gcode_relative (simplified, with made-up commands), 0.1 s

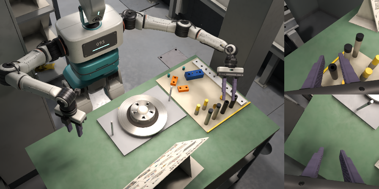R 484 -331 214, 0 0 -100, 87 50 0, 44. L 704 450 147, 62 -45 -64, -59 -81 0, 38. Base. Camera 1218 -507 1414, -49 37 -79, 56 83 3

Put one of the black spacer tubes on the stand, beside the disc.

T2 G91 G1 X0.7 Y0.7 Z0.1
